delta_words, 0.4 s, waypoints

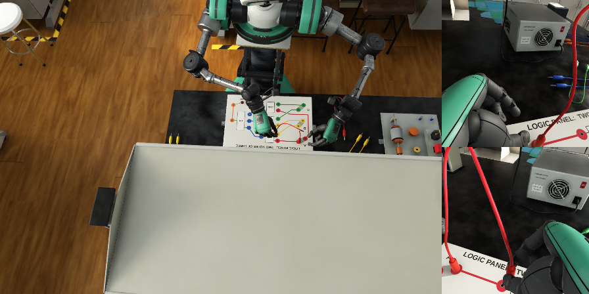R 135 1279 602, 52 85 -7, -9 -3 -100, 2, tips 15 33 124, 17 55 126, 7 45 62, -10 43 56, -22 42 51. L 285 1291 572, -69 72 2, 5 2 100, 12, tips 15 -28 125, 15 -66 126, 7 -43 74, -10 -40 66, -22 -39 60. Base. Camera 1396, -8 92 39, 100 8 0

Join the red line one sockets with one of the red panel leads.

R right 14 down 22 near 3 ccw 1 tipleft 1 close 2t502517494i503483493m500500500r500500500l500500500 L right 3 up 7 near 1 tipaway 1 ccw 8 tipleft 4 close 1t500500500i500500500m500500500r500500500l500499500
